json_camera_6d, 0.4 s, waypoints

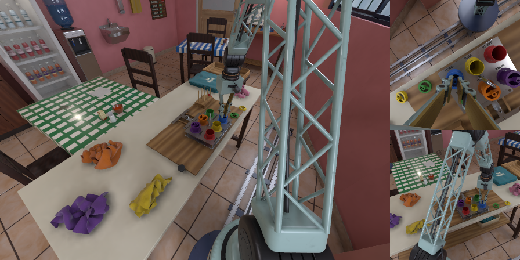R 182 -105 943, 0 71 70, -96 19 -19, 14. Base. Head -22 44. Camera 700, 0 -71 -70
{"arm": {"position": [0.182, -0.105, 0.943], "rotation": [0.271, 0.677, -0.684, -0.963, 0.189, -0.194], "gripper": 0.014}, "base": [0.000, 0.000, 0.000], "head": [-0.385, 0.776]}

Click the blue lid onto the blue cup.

{"arm": {"position": [0.182, -0.105, 0.943], "rotation": [0.271, 0.677, -0.684, -0.963, 0.189, -0.194], "gripper": 0.026}, "base": [0.000, 0.000, 0.000], "head": [-0.384, 0.777]}
